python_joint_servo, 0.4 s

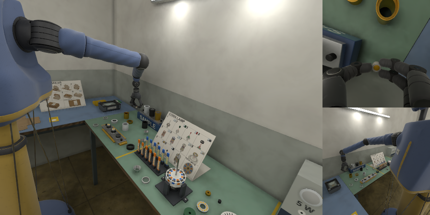R joints 73 57 -96 68 -66 -6 49, 802 -666 88, 5 -7 -100, 62 79 -3, 15, tips 0 -21 159, 15 16 160, -15 16 160. Torso joints 888. Base. Camera -833 -720 730, 93 -12 -36, -9 -99 10
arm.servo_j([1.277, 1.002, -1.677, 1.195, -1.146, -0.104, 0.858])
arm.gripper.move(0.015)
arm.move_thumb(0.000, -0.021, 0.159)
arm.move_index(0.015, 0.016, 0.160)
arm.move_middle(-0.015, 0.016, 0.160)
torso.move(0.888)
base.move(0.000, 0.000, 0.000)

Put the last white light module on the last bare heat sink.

arm.servo_j([1.333, 1.164, -1.672, 1.497, -1.217, -0.149, 0.930])
arm.gripper.move(0.000)
arm.move_thumb(0.000, -0.018, 0.158)
arm.move_index(0.015, 0.013, 0.159)
arm.move_middle(-0.015, 0.014, 0.159)
